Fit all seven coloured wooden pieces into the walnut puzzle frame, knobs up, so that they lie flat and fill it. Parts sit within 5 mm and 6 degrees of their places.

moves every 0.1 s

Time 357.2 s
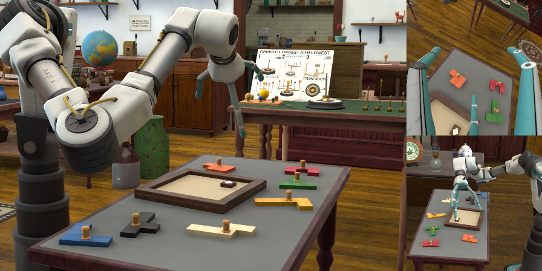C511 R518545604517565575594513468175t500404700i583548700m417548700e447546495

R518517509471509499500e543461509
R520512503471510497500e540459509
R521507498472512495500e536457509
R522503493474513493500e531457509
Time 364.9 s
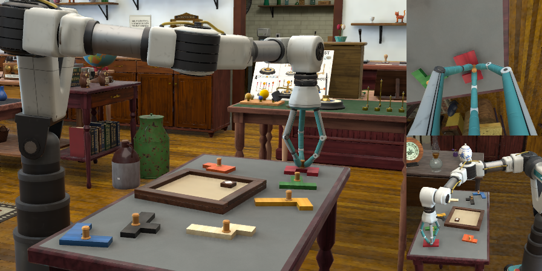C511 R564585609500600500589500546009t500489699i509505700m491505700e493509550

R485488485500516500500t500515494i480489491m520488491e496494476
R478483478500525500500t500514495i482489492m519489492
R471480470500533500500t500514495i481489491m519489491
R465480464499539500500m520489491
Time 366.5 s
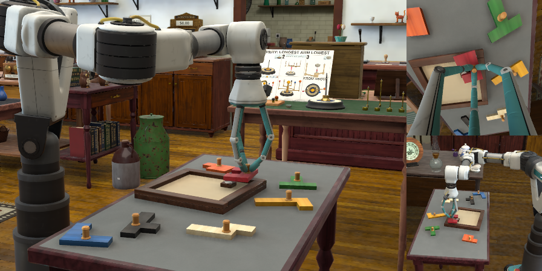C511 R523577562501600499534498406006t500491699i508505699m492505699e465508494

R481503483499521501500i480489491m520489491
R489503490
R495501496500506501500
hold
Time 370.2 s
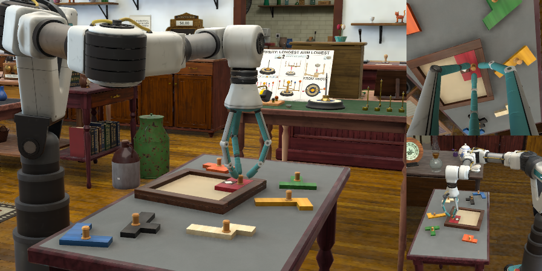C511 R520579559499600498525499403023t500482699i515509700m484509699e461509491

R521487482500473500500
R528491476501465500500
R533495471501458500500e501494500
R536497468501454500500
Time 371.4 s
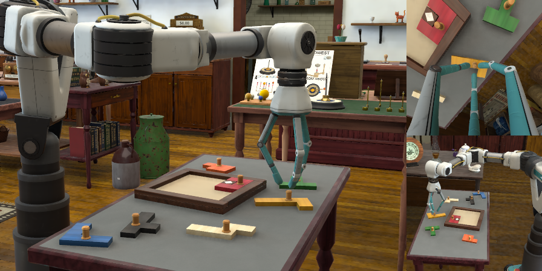C511 R544578538500600500595500469024t500481699i516509700m484509699e464507493

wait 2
R499499501
hold
R499500501
R499503501
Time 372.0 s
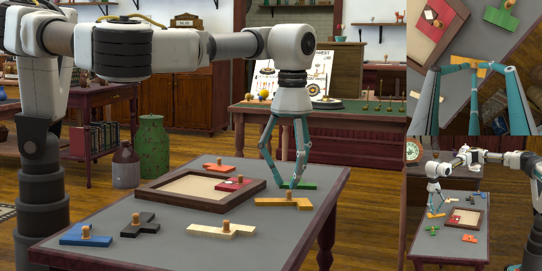C511 R544578538500600500595500470024t500481699i516509700m484509699e464507493

R499508501
R499512501
R499515502
R499513501
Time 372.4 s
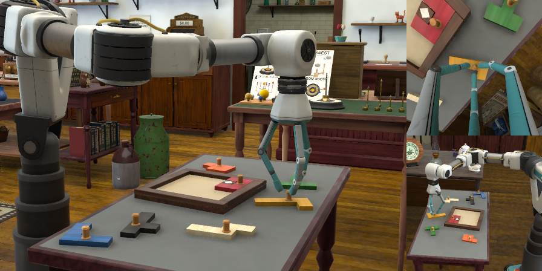C511 R544582538500600500595500470024t500481699i516509700m484509699e464509493

R499509501
R499504501
hold
hold
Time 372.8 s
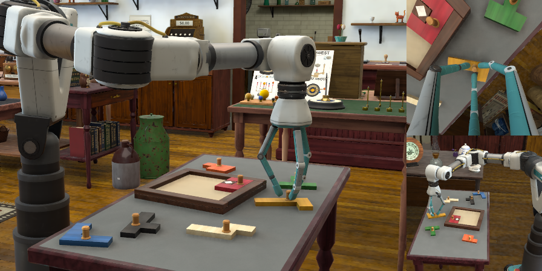C511 R544584538500600500595500470024t500481699i516509700m484509699e464510493

hold
R499500501t500502500i498499500m502499500
Rt500505500i496497500m504498500
R499500501i496497500
Rt500505500i496497500m504498500
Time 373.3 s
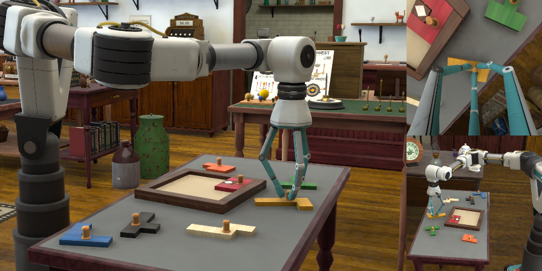C511 R544584538500600500595500470016t500486699i512507700m487508699e464510493

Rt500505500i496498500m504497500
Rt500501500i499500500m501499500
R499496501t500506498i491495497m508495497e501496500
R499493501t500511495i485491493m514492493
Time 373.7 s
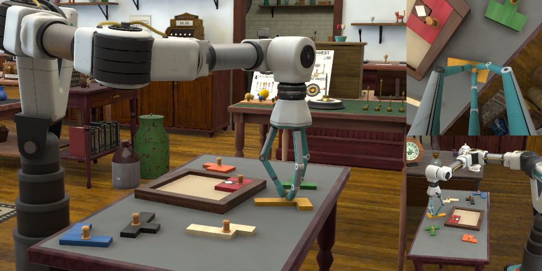C511 R544584538500600500595500470008t500490699i509505699m491505699e464510493

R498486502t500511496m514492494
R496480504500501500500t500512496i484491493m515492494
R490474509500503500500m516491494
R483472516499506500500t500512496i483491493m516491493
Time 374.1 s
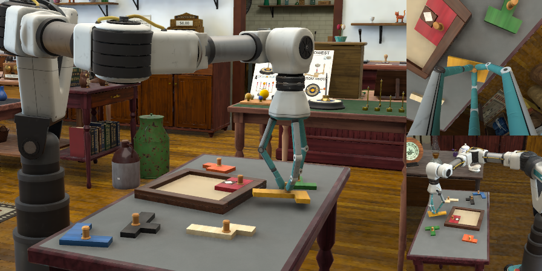C511 R543579540500600500595500469006t500491698i508504699m491505699e463507493

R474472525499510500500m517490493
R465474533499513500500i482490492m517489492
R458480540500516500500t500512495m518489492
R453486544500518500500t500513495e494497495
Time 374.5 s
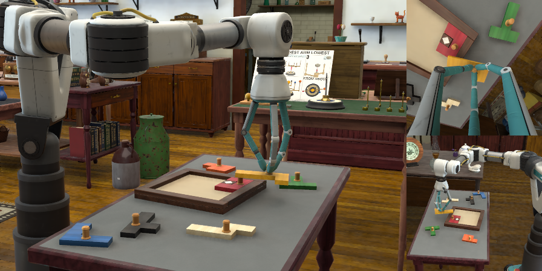C511 R535572547501600499591499458006t500491698i508505699m491505699e462505491

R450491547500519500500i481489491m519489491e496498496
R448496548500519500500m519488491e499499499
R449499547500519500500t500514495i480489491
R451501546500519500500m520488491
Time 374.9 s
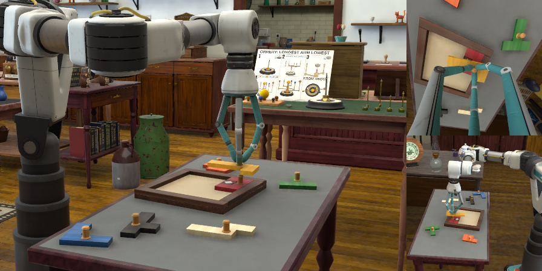C511 R519571561501600499581498441006t500491698i508505699m491505699e462505491

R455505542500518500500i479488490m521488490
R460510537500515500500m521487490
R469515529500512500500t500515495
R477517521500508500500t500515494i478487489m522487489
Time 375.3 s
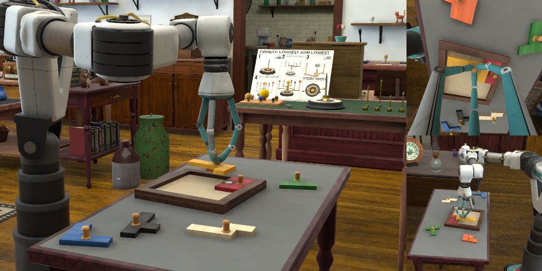C511 R506574573502600498568498427006t500491698i508505699m491505699e464507493

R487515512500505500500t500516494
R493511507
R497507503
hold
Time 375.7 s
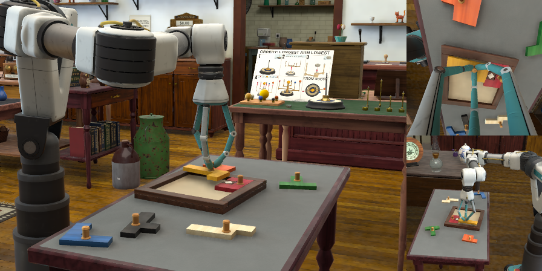C511 R503578575501600498566498425006t500491698i508504699m492505698e464510494

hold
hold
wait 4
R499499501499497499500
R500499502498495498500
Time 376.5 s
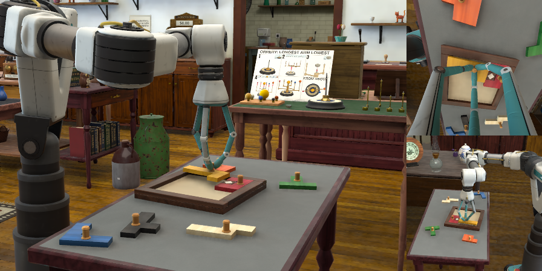C511 R503578575502600498567497426006t500491698i508504699m492505698e464510494

R499501502498494498500
R500502502
R499503501
R499504501
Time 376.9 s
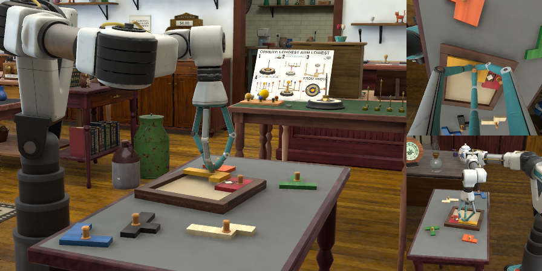C511 R504579576503600497570495429006t500491698i508504699m492505698e465510494

R500505502
R501505503
R502504503t500515494i477488489m522486489
R502503503
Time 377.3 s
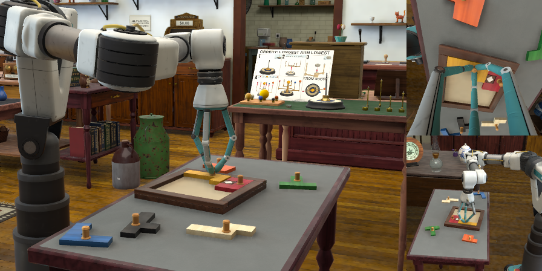C511 R504581576503600497570495429006t500491698i508505699m491505699e465511495

hold
hold
hold
R499500501t500512496i483491492m517489492
Rt500504499i494497498m506496498
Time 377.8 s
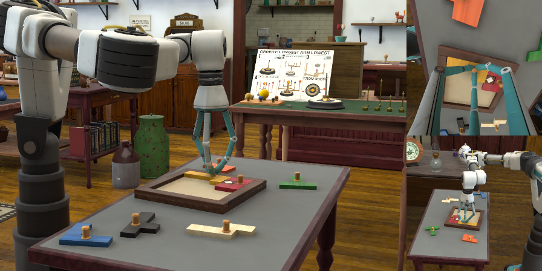C511 R504581576503600496570495429006t500491698i508505699m491505699e465512495

Rt500499500i501500500m499500500
Rt500499500i501501500m499501500
Rt500498500i502501500m499501500
R500498501t500498500i502501500m499501500
R500496501t500495500i505503500m496502500
R499492501t500495500i505503500m496502500
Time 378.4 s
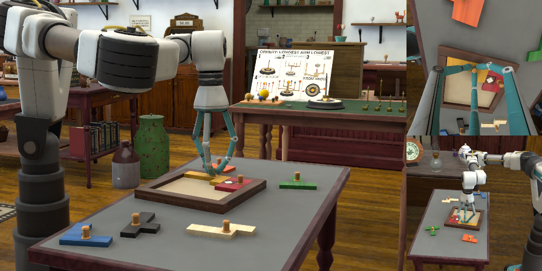C511 R504581576503600497570495429014t500487699i511507699m488507699e465512495

R499488500t500496500
R498484497499499500500t500497501
R496481487500497500500i501500501e488487487
R492481476500494501500e479484479
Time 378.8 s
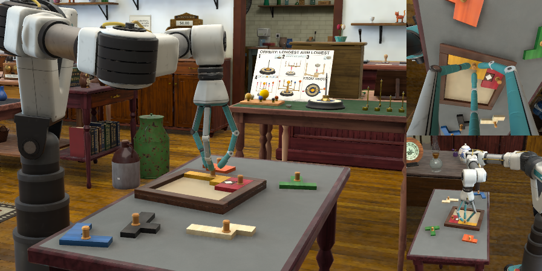C511 R504578575503600496571495430023t500482699i515509699m485509699e465510494

R489484461500491501500i501500500m499500500
R485489449500488501500
R484493439500486501500
R482496432500484501500
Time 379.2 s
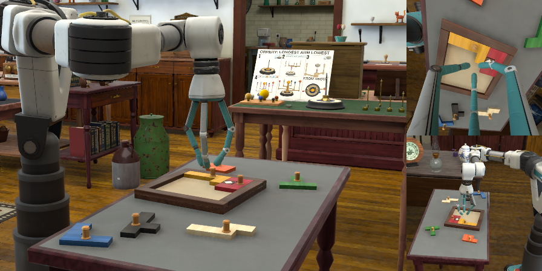C511 R501574561503600497578496438024t500482700i516509699m484509699e453506484

R481498429500483502500
R480499427500483502500
R480498427500483501500
R480498427500483501500
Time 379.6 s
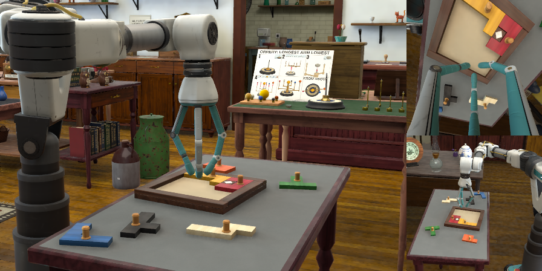C511 R496574542502600498587498451024t500482700i516509699m484509699e432504473

R480498427500483501500
R481498428500483501500
R482499430500483501500
R483499434500484501500
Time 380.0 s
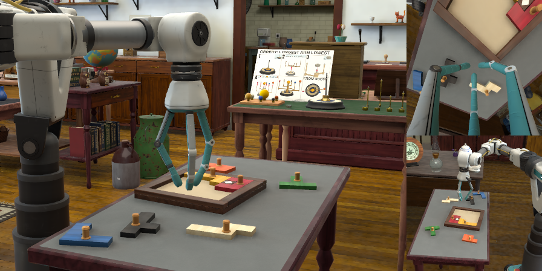C511 R490573516501600499595499469024t500482700i516509699m484509699e412501467

R484501443500486501500
R487502454500489501500
R491503469500492501500
R494502482
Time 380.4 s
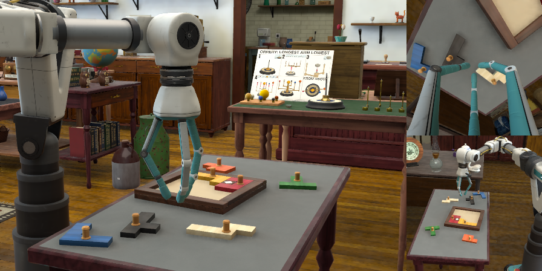C511 R487574501500600500598500481024t500482700i516509699m484509699e401499466

hold
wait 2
R500499501
hold
hold
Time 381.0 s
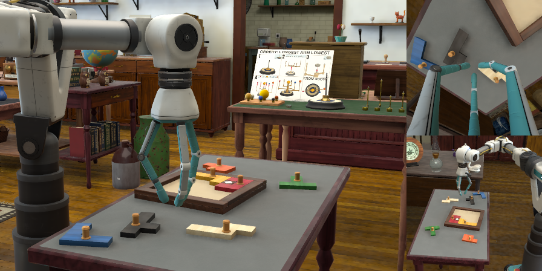C511 R486575498500600500599500484024t500482700i516509699m484509699e400499466

hold
B500501499
B497501489
B493502472
B488503454
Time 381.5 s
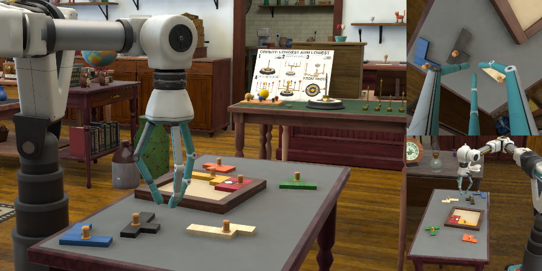C511 R481575495499600500598501480024t500482700i516509699m484509699e394499466

R497498501500500499500 B485505443
B484505440
B486504446
B490503459
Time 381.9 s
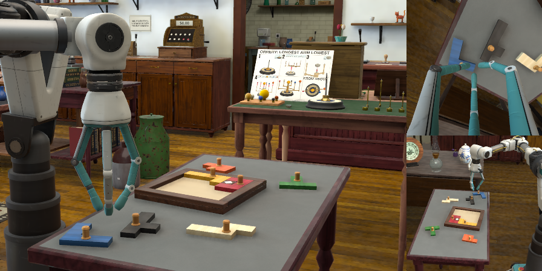C511 R455575484500600500594500465024t500482700i516509699m484509699e364499470

B495501479
hold
hold
hold
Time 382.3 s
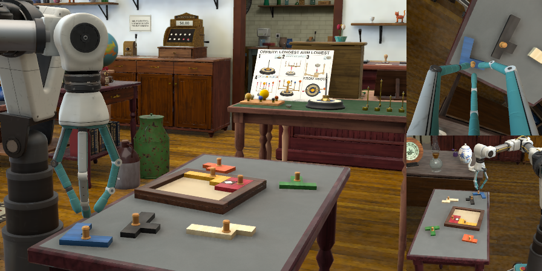C511 R449575482500600500592500462024t500482700i516509699m484509699e357499471

hold
R499505501
R499513500
R498520499
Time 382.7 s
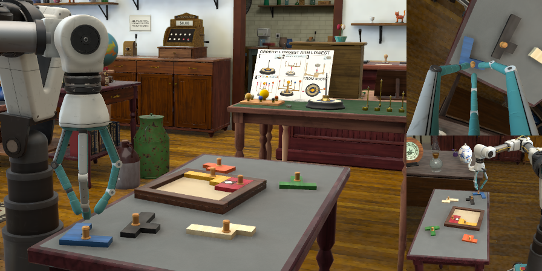C511 R449576482500600500592500462024t500482700i516509699m484509699e358499471

R498523499
R498520500
R499514501
hold
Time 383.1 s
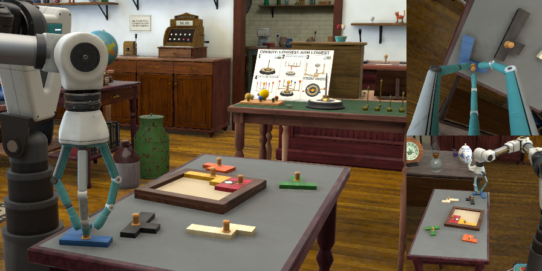C511 R449583482500600500592500462024t500482700i516509699m484509699e358500471

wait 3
R499499501
hold
hold
R499499500
hold
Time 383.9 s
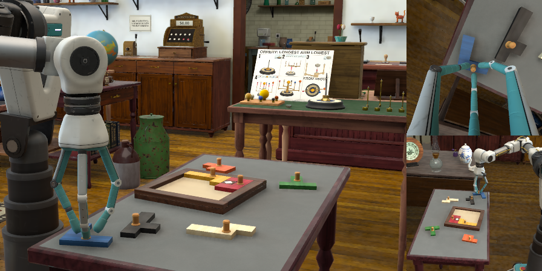C511 R448584482500600500592500462024t500482700i516509699m484509699e358500471

hold
hold
hold
R497499502t500505500i496498500m504498500
R496500502
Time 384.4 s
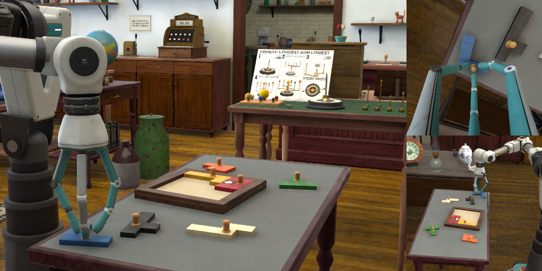C511 R448584481500600500592500462019t500484700i514508699m486508699e357500471

Rt500505500i496498500
Rt500505500i496498500m504498500
Ri496498500
R499498501t500501500i499499500m501500500
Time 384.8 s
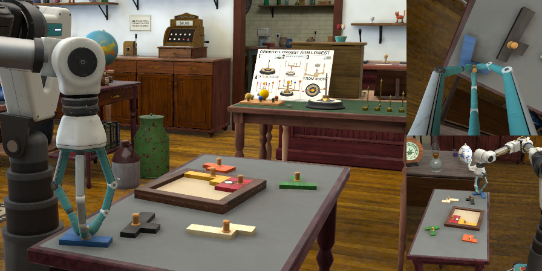C511 R447585482500600500592500462010t500490700i510506700m490506699e357499471

R499496501t500506497i493496497m507496497
R500492501t500511495i487492494m513492494
R501487502t500511496i486492494m513492494
R503481504500499500500t500512496i484491493m515491494
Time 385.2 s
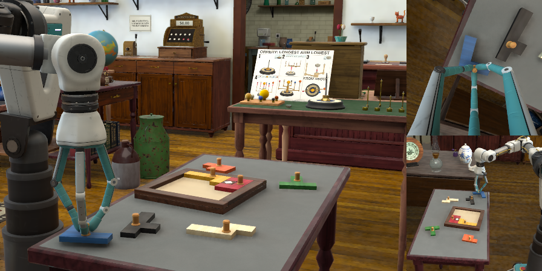C511 R448583482500600500592500462007t500492698i509506699m491505698e357499471

R508478510500495500500i484490493
R516476517500491500500i484490493m516491494
R526479526500485500500i483490493
R534484534500481500500t500513496m517491493
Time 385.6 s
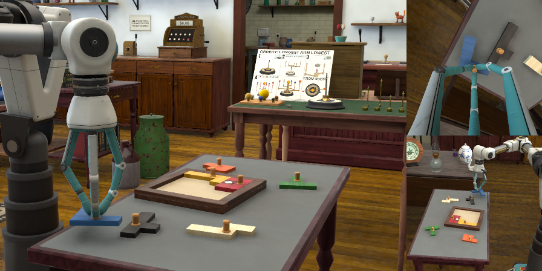C511 R451577485500600500595500469006t500492698i509505699m492505698e361500471

R542489540500476500500t500513495i482489492
R546494545500474500500m518490492
R550496548500472499500t500513495e561510498
R550498549500471499500t500514495i481488492
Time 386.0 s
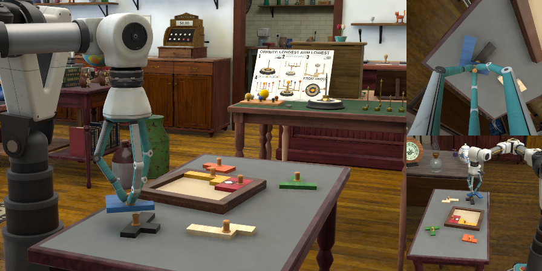C511 R467575500500600500600500498006t500492698i509505699m492505698e378503469

R551498550500471499500i480488491m519489491
R551498550500471499500t500514494
R551499550500471499500t500515494m520489491
R551498550500471499500i479487490
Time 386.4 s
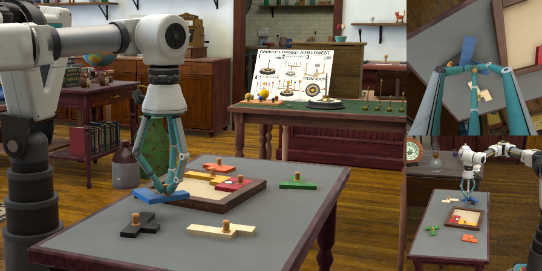C511 R482575515501600500596499529006t500492698i509505699m492505698e398506472

R550498550500471499500m521488490e563506519
R550498549500472499500i478487489e561504522
R548500547500473499500t500516494m522487490e557503524
R544502543500475499500
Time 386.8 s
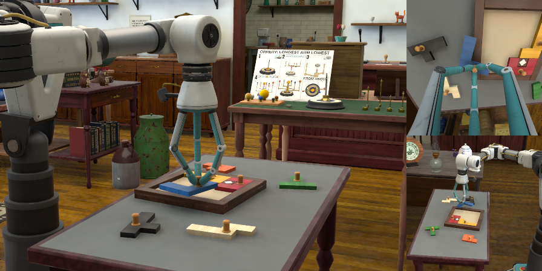C511 R498575530501600501583499556006t500492698i509505699m492505698e418508479

R538505537500478499500
R530507530500482499500
R520507521500488499500
R512506513500493499500
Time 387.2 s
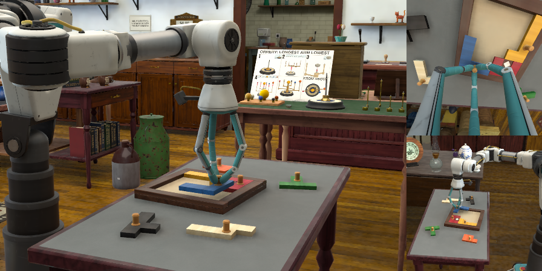C511 R507577539501600501571499570006t500492698i509505699m492505698e430510485

R505504507
hold
hold
hold
hold
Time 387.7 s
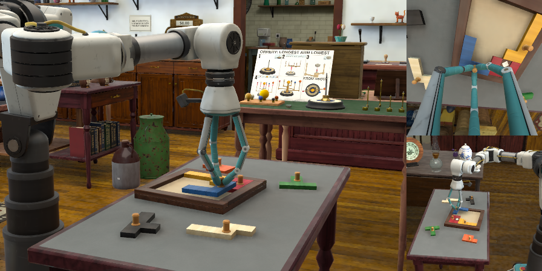C511 R508578540502600501570498571006t500492698i509505699m492505698e431510486

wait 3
R500499501499499502500
R500500501498499503500
R501502502498499503500
R500503502
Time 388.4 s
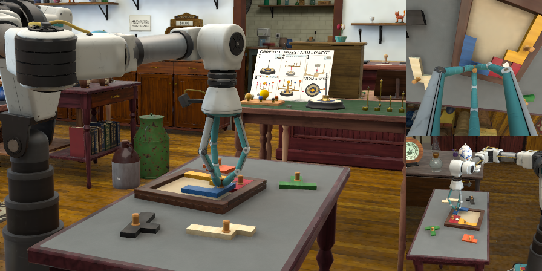C511 R508579540499600500569501572006t500492698i509505699m492505698e433510487

R500504501
R500504500
R500505499
R501505499
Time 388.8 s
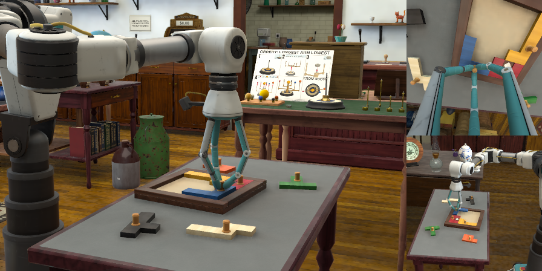C511 R508580539499600499569501572006t500492698i509505699m492505698e433511488

R501504499
R501503499
hold
hold
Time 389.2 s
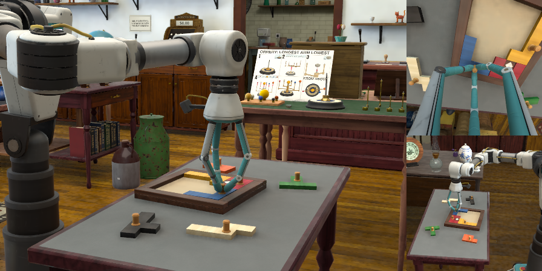C511 R509582539499600499569501572006t500492698i509506699m492505698e433512488

R499499500
hold
Rt500515494i477486489m522488489
hold
Rt500511496i483489492m517491492
Rt500504499i494496498m506497498
R499500500t500499500i501500500m499500500
Rt500499500i501501500m499500500
Rt500498500i501500500m499500500
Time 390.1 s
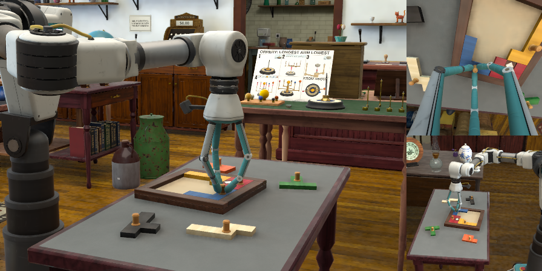C511 R509582539499600499569501572010t500491698i511507699m490507699e433512488

R499498501t500497500i501500500m498501500
Rt500494500i504502500m495502500
R499495501t500493501i505502500m495502501
R500492501
